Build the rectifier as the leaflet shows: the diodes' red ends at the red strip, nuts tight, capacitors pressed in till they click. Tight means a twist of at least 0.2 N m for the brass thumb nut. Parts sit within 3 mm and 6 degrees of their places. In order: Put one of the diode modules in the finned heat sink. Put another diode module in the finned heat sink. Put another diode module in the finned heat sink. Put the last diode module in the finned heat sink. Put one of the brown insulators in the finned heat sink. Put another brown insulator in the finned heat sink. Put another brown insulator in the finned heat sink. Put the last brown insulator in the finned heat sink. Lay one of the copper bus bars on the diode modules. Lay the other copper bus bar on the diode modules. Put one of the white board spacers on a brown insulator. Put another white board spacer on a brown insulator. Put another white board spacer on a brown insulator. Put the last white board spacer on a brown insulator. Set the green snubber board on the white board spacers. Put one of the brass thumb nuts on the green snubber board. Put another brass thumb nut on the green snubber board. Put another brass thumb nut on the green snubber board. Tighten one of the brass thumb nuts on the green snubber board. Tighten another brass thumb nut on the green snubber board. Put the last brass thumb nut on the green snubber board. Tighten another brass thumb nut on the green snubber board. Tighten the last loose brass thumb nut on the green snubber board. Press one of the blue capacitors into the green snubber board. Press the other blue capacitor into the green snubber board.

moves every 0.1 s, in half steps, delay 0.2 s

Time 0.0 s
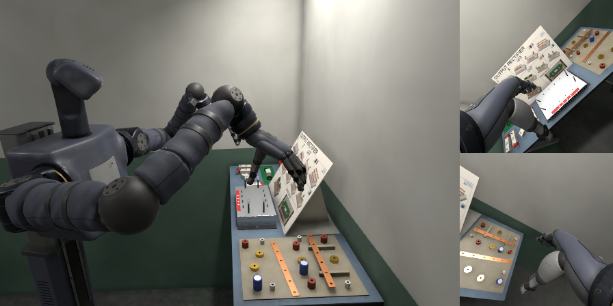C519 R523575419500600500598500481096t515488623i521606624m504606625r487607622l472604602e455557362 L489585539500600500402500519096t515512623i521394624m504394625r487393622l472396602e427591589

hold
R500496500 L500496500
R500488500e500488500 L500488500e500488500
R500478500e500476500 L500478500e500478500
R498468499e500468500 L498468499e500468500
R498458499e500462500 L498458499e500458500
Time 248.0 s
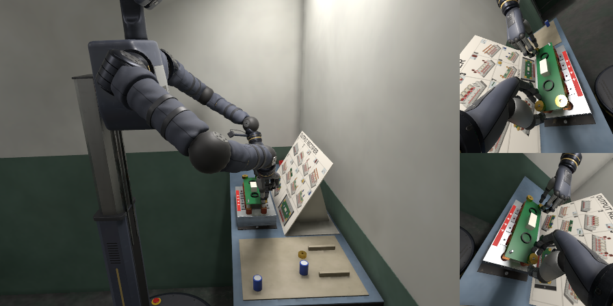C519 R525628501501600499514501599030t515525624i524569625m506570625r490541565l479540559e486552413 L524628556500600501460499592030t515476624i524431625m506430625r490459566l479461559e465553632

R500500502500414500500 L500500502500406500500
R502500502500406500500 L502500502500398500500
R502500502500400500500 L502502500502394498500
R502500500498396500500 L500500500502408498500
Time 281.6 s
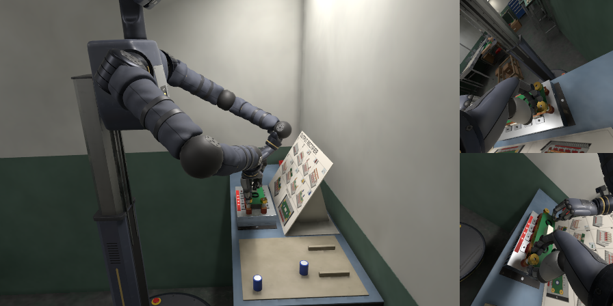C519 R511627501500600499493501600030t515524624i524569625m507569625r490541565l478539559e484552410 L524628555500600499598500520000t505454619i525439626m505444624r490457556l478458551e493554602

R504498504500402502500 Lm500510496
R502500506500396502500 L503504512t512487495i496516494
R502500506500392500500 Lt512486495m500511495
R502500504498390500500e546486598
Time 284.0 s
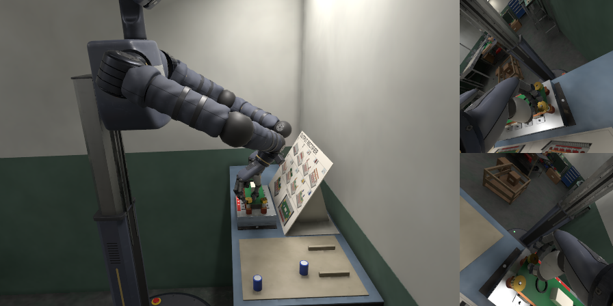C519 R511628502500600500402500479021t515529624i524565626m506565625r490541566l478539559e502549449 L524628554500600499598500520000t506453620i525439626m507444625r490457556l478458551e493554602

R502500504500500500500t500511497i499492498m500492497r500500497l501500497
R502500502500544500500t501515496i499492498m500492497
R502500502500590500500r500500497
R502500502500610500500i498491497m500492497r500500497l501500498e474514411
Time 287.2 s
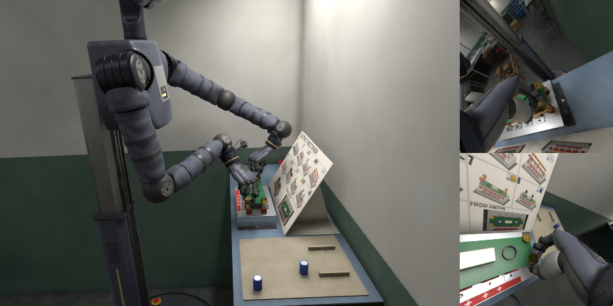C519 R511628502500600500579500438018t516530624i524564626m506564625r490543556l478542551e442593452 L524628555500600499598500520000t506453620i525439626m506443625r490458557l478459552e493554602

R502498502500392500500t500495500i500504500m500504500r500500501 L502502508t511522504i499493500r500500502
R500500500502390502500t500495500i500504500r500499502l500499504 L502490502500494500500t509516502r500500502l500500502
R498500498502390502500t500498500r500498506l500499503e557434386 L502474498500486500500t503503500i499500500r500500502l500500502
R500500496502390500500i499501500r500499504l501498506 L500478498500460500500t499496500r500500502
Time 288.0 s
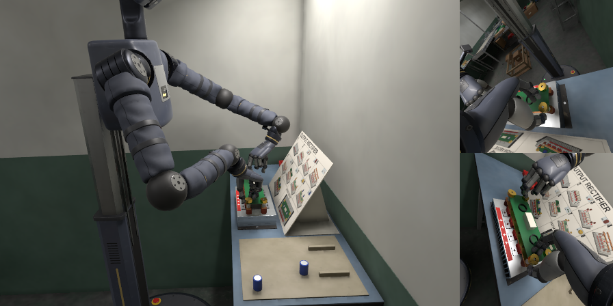C519 R511628502500600499564501577030t516524625i524569626m506569626r490541561l479539557e461573411 L525624556500600500588500548031t516477625i523431625m507431625r490459565l478460558e489553609

R504498498502414502500r500501501 L500500502500416500500l500501501
R502498498502412502500r500501501 L498500498500414498500
R502498500502408502500r500501501 L498498498498410498500e442486553
R502498502500402500500l500500501 L498500500498406498500
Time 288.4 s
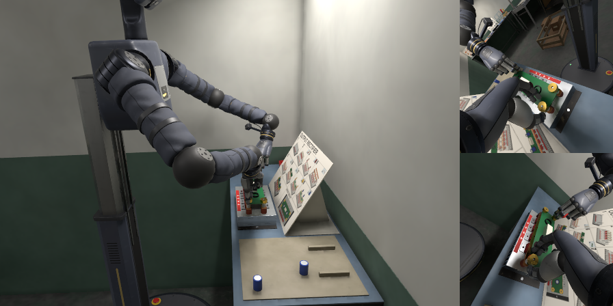C519 R511628502500600499502501600030t516524625i523569626m506569626r490539565l479539559e478559410 L525624556500600501541500591030t515476625i523431625m506431625r490460566l479461559e478554621

R502498504500402500500 L498500500500406500500e432512533
R502500504500406502500 L496500498498410500500e421544513
R502498502500408502500 L498500496498412498500e414566492
R500498502498406502500r500500501 L500500496500410498500e413582468
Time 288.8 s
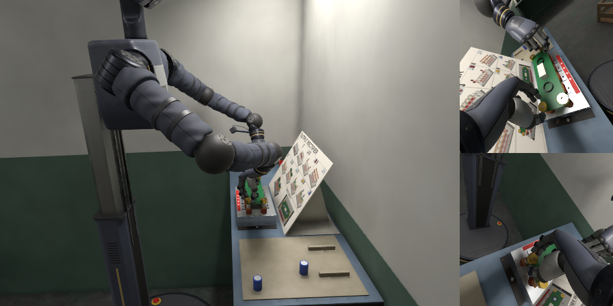C519 R511628502501600500429500570030t516524625i523569626m506569626r490540566l478539560e491556427 L525624556499600501465499594030t515476625i523431625m506431625r490460566l479461560e461556631

R500500500498408500500 L498500498502406498500
R502498500498420500500 L496500500502400498500e429584433
R500498500498440500500 L488498499502402498500
R500500500498468500500 L456498500502422498500
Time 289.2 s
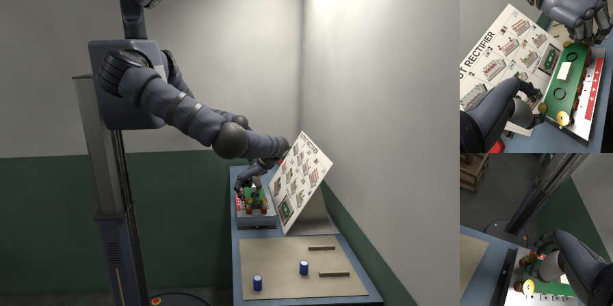C519 R511627502500600501401500516030t516524625i523569626m506569626r490540566l478539560e497554440 L524624556499600500418499557030t515476625i523431625m506431625r490460566l479461560e448569625

R500500500498490500500 L434496499502450498500
L442496499502476500500
R500498500 L462498498
L480500499
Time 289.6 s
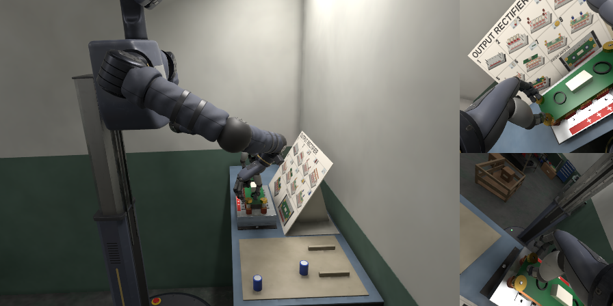C519 R512627502500600500401500487030t516524625i523569626m506569626r490540566l478539560e499552446 L516624556500600500400500503030t515476625i523431625m506431625r490460566l479461560e432581612

L492502500
hold
hold
hold
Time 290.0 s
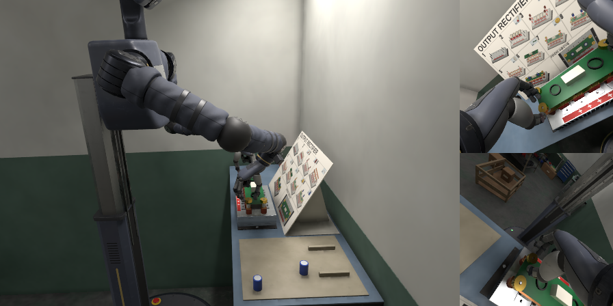C519 R512627502500600500401500487030t516524625i523569626m506569626r490540566l478539560e499552446 L511623556500600500400500500030t515476625i523431625m506431625r490460566l479461560e428582612

R498500500
hold
Le485510481
Le470520463
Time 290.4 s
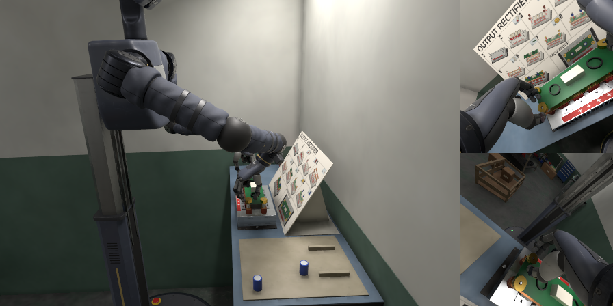C519 R512627502500600500401500487030t516524625i523569626m506569626r490540566l478539560e499552446 L510623556500600500400500500030t515476625i523431625m506431625r490460566l479461560e428582612

Le466522454
Le474516463
hold
hold
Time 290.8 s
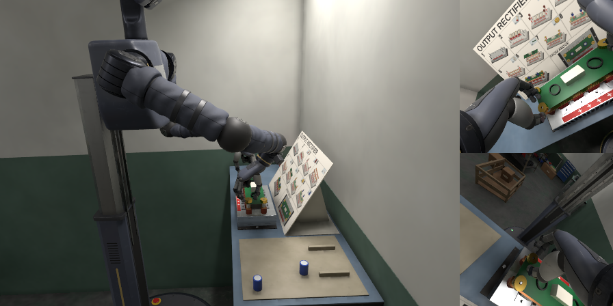C519 R512627502500600500401500488030t516524625i523569626m506569626r490540566l478539560e499552446 L511623556500600500400500500030t515476625i523431625m506431625r490460566l479461560e423585605

hold
hold
hold
R498502498500496500500t499506500i500495500m500494500 L498508500t500494499i500504500m500504500
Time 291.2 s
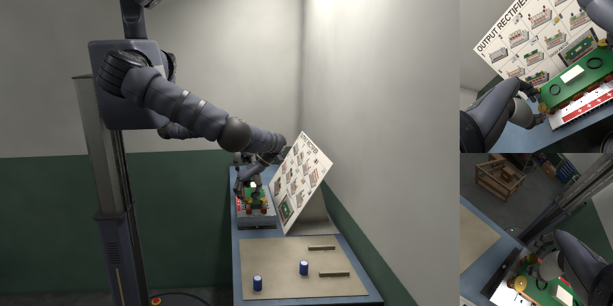C519 R512627502500600500401500488030t516524625i523569626m506569626r490540566l478539560e499552446 L511623556500600500400500500030t515476625i523431625m506431625r490460566l479461560e422586603

R498504496500492500500 L498518500
R500502498500490500500t500505500i500494500m500494500 L498522500t500495500i500505500m500504500
R502500500500490500500t500505500i500494500m500499500 L498518500500498500500t500497500i500505500m500504500
R502500500500492500500t500502499i500498499m500498499 L500510500500496498500t500497500i500502500m500504500
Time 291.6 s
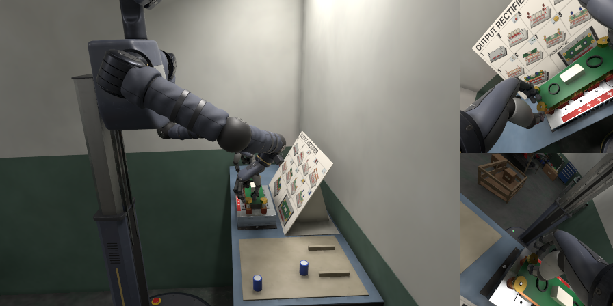C519 R511628502500600500401500484021t515529625i523565626m506564626r490540566l478539560e499552447 L510626556500600500400500500021t515471624i523434625m506434625r490460566l479461560e421586603

R500500500500492500500t500508497i499496498m500495497r500500498l501500498 L500506500500492500500t500498499m500501500
R500500500500490500500t501511497i499494498m500493497r500500497 L498504500500490500500t501491498i499504499m500502499r500500498l500499498
R502500500500498500500l501500497 L498502500500498500500t502485496i499507498m499505498r500500497l501500497
R500500500500542500500r500500497e495502472 L500502500500540500500t502485496r500500497l501499497
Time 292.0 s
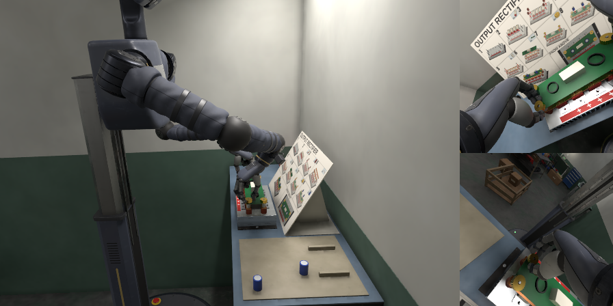C519 R511628502500600500403500478019t515530624i524564625m506564625r490540566l479539560e500552448 L510627556501600500400501497020t515471624i524436626m506436625r490460566l479461560e420586601

R500500498500590500500t500509497r500500497l500500497 L500502500500586500500t502485495i499509497m500508497r500500497l501499497
R500500500500608500500 L500502498500604502500r500500497
R500500500500610500500t501512496i499494498m500493498r499500497l500500498e462518408 L502502498500604502500t501486496r500500497l500500498
R500500500502604500500t501511497i499495498m500495498l500501498 L500502500498598502500r500500497l500500498
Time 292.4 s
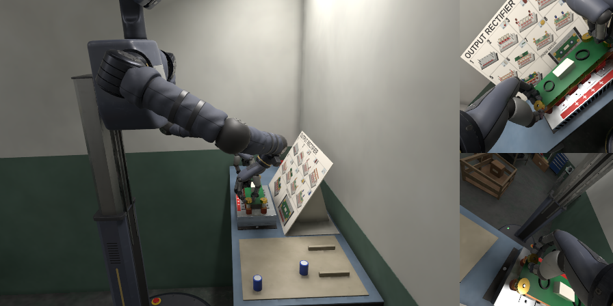C519 R511628502500600499402501519018t515530624i524563626m506563625r491540562l479539556e496555437 L510628556501600501407500536017t515468624i524437625m506436625r490460562l479460556e430575621

R500500500502598500500t500510497r500501497l500501498 L500500502498592500500
R500502500502596500500l500501498e453506424 L500502502498592500500t501484495m500506498r500499497l500499498e589440526
R500502502500598498500r500501498l500501498 L502502504498592502500e588456506
R500500502500596500500e440520443 L502502504500592502500
